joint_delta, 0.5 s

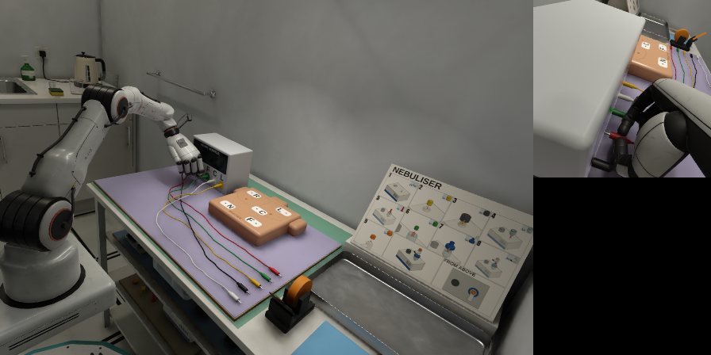R joints -35 48 63 -69 102 114, 710 262 847, 31 0 -95, -10 -99 -3, 0, tips 24 51 155, 27 76 158, 10 64 88, -15 61 79, -32 60 72. Torso joints 400. Base. Camera -98 -721 1424, 74 54 -39, 64 -75 16

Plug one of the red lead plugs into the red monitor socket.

R502506491498501496501t502512494i501489494m500500501l501500500
